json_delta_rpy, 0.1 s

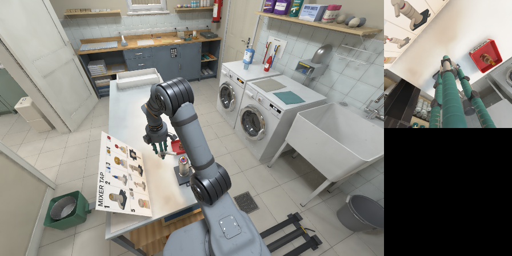R 558 115 1025, 2 1 -100, 100 1 2, 44. Base. Camera 17 140 1697, 68 -26 -69, -35 -94 0

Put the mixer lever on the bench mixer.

{"arm": {"position": {"x": -12.5, "y": -16.4, "z": 11.0}, "rotation": {"roll": 0.0, "pitch": 0.0, "yaw": 4.2}, "grip": 0.27}}
